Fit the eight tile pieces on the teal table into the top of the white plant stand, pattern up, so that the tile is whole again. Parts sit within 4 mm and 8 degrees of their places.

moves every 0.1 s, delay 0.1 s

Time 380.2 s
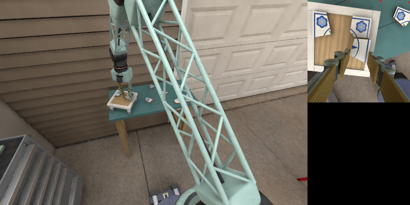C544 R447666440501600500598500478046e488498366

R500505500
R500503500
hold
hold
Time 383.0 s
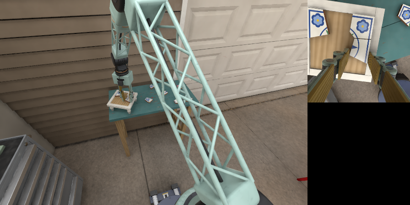C544 R447672440500600500598500479052e487502369

R513479519500498500500
R524483534500496500509
R532491546499492500500
R535497551499488500500
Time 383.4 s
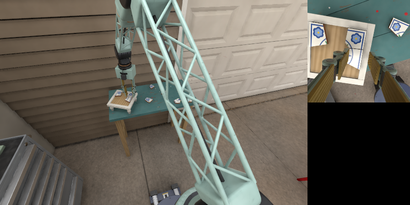C544 R453664450500600500599500483052e492500370

R536504553500486500500
R537506553501484500500
R537507553502484500500
R537510553502484499500
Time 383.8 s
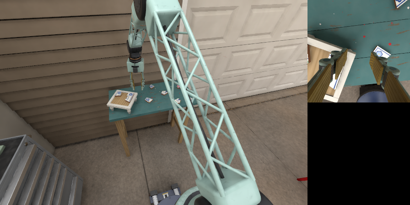C544 R468665472499600498600501505061e502510382

R537511553502483499500
R536513553502483500500
R536516552502484500500
R535520550503484500500
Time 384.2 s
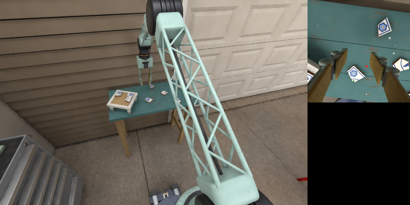C544 R485670497500600497595501532061e512531399

R531524545503486500500
R526526538503489500500
R516524525503492499500
R508520513503495499500
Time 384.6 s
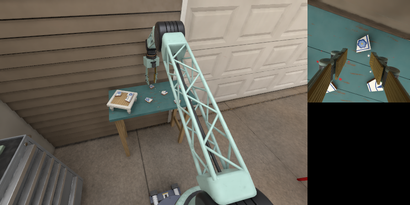C544 R495678512499600497588502547061e518546406

R502514505
R501510502
R500506500
R499502500
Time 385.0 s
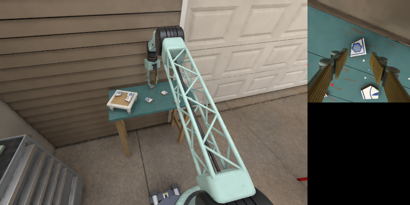C544 R496684514500600499587500549061e519552409

R499502500
hold
hold
R500505500
R500510500
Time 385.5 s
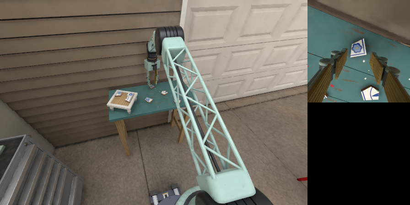C544 R496685514500600500587500549061e518552409

R501516500
R501517501
R500515501
R500512500
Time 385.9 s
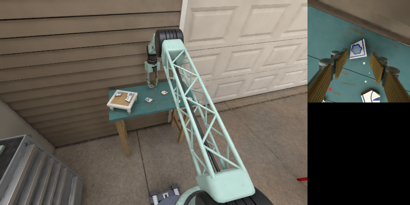C544 R496690514500600500587500549061e518555410

hold
hold
hold
hold
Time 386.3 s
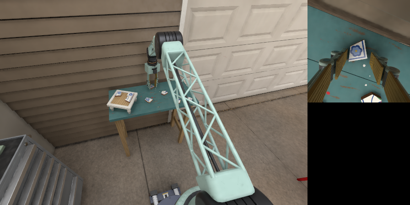C544 R496693514500600500587500549061e518557410

R499500500500499500500
R499500500500499500475
hold
hold
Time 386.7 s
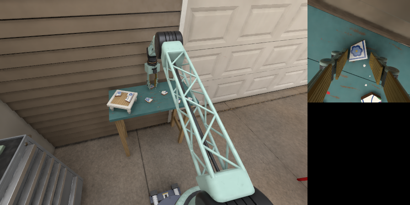C544 R496693514500600500587500550053e518557410

hold
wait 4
R500493499
R498485498500501500500
R491474492500505500500
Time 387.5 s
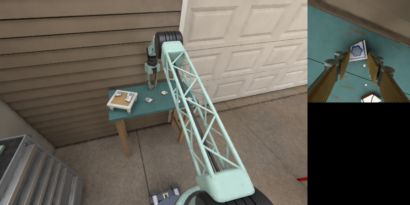C544 R496692514500600500587500550045e518556410

R484469485500510500500
R477467478499517500500
R472469474499524500500
R467476470498530500500
